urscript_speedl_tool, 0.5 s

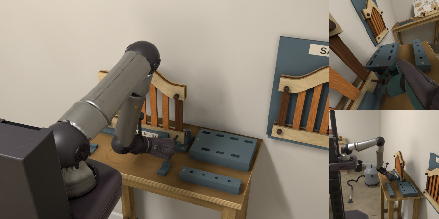R 12 912 1190, 32 53 79, 93 0 -38, 5, tips 16 32 124, 16 60 125, 7 45 63, -10 42 56, -22 42 51. Base. Camera 1761, -1 54 84, 100 2 0

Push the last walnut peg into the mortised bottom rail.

speedl(in_tool([0.008, 0.001, 0.012, 0.00, 0.00, 0.00]), a=5)
rq_move(255)
set_thumb([0.000, 0.000, 0.000])
set_index([0.000, 0.000, 0.000])
set_middle([0.000, 0.000, 0.000])
set_ring([0.000, 0.000, 0.000])
set_little([0.000, 0.000, 0.000])
set_base([0.000, 0.000, 0.000])
